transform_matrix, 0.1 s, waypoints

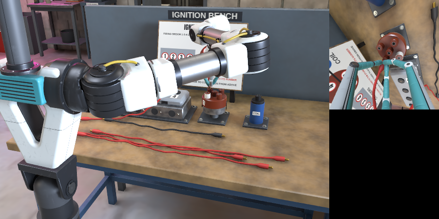R 725 -287 157, 39 16 -91, -61 78 -12, 6, tips 0 -13 199, 7 -3 197, 4 7 197. Base. Camera -615 -610 699, 84 34 -43, 36 -93 -4
matrix: -0.686 -0.614 0.389 0.725 -0.604 0.780 0.165 -0.287 -0.405 -0.122 -0.906 0.157; gripper: 0.006; thumb: 0.000 -0.013 0.199; index: 0.007 -0.003 0.197; middle: 0.004 0.007 0.197
base: 0.000 0.000 0.000

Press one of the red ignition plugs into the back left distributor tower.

matrix: -0.686 -0.616 0.387 0.726 -0.607 0.778 0.161 -0.287 -0.400 -0.125 -0.908 0.156; gripper: 0.032; thumb: 0.000 -0.021 0.200; index: 0.019 0.010 0.200; middle: -0.023 0.014 0.200
